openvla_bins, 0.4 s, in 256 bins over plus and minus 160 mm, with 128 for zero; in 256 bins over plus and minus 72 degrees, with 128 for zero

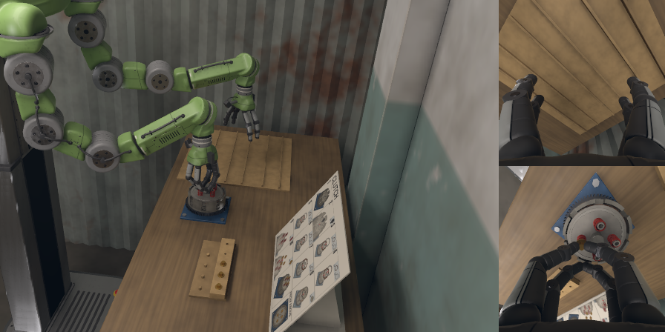R -145 66 1577, -2 89 45, 76 -28 59, 5, tips 18 -10 145, 18 11 146, -18 6 146, -18 -4 146. L -31 -141 1897, -8 86 51, -64 -44 63, 126, tips 18 76 146, 18 -76 146, -18 -71 147, -18 72 147. Base. Camera 975, 8 -86 -51

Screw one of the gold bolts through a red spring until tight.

120 129 125 123 182 160 0 128 128 128 128 128 128 128 128 128 128 128 128 128 128 128 128 128 128 255 128 128 128 128 128 128 128 128 128 128 128 128 128 128 128
